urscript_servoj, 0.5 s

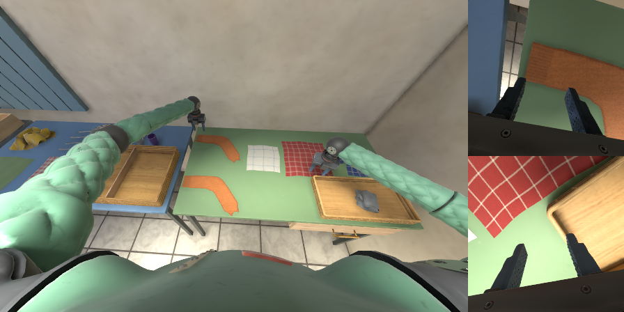R joints 16 64 -37 112 59 -82 61, 597 -462 933, 0 0 -100, -43 -90 0, 55. L joints 64 27 -80 56 71 -75 27, 970 247 901, 0 0 -100, -5 -100 0, 56. Torso joints 916. Base. Head 0 52. Camera 140 -4 1667, 61 0 -79, 0 -100 0
servoj([0.2736, 1.1238, -0.6424, 1.9552, 1.0339, -1.4396, 1.0670]) # right
rq_move(127) # right
servoj([1.1183, 0.4649, -1.3917, 0.9710, 1.2442, -1.3111, 0.4635]) # left
rq_move(126) # left
set_torso([0.916])
set_base([0.000, 0.000, 0.0000])
set_head([0.0000, 0.9073])

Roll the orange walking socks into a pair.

servoj([0.3863, 0.9223, -0.7029, 1.9199, 0.9357, -1.5804, 1.2635]) # right
servoj([1.1181, 0.4651, -1.3921, 0.9727, 1.2434, -1.3108, 0.4653]) # left
